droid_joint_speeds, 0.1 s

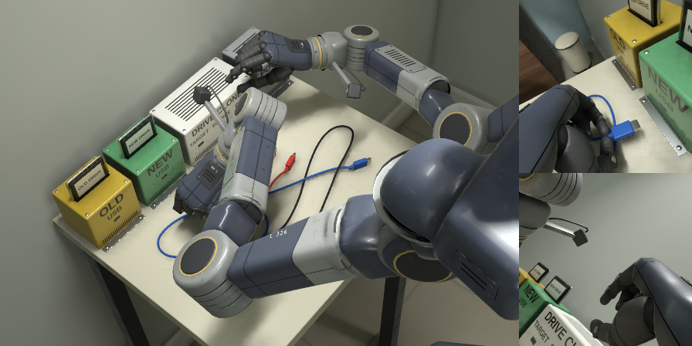R joints -32 48 55 44 64 -75 -109, 626 116 143, 37 81 -46, 10 46 88, 11, tips 15 28 125, 15 65 126, 6 43 74, -10 40 66, -22 39 59. L joints 40 60 -90 83 27 -105 146, 531 290 31, 30 1 -95, 16 -99 4, 0, tips 18 -36 107, 19 -52 108, 7 -45 65, -10 -43 57, -22 -41 52. Torso joints 569. Base. Camera -226 610 1112, 53 -32 -78, -59 -80 -7

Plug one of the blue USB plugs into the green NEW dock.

[0.00, 0.00, 0.00, 0.00, 0.00, 0.00, 0.00, 0.88, 0.000, 0.000, 0.000, 0.000, 0.000, 0.000, 0.000, 0.000, 0.000, 0.000, 0.000, 0.000, 0.000, 0.000, 0.000, -0.17, 0.04, 0.07, -0.25, 0.00, -0.01, -0.01, 1.00, 0.000, 0.000, 0.000, 0.000, 0.000, 0.000, 0.000, 0.000, 0.000, 0.000, 0.000, 0.000, 0.000, 0.000, 0.000, 0.000, 0.000, 0.000, 0.00]
